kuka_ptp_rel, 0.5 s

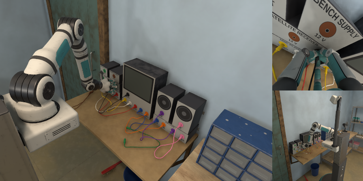R joints -34 61 107 38 -55 100, 661 252 123, 91 0 -42, -13 -95 -28, 8, tips 0 -7 144, 9 -1 144, 6 10 141, -10 14 143, -12 -5 141. Torso joints 894. Base. Camera -96 -623 853, 63 55 -55, 69 -73 7

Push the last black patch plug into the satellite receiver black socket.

PTP_REL {A1 -0.47, A2 -0.41, A3 1.29, A4 0.12, A5 -0.78, A6 0.59}
GRIP(0.0)
SET_thumb({thumb_x 0.0, thumb_y -22.0, thumb_z 16.0})
SET_index({index_x 30.0, index_y -7.8, index_z 24.9})
SET_middle({middle_x 11.7, middle_y 19.2, middle_z 15.9})
SET_ring({ring_x -15.4, ring_y 21.3, ring_z 18.7})
SET_little({little_x -20.9, little_y -7.4, little_z 16.0})
SET_base({forward 0.4, left 0.1, turn_left -0.03})
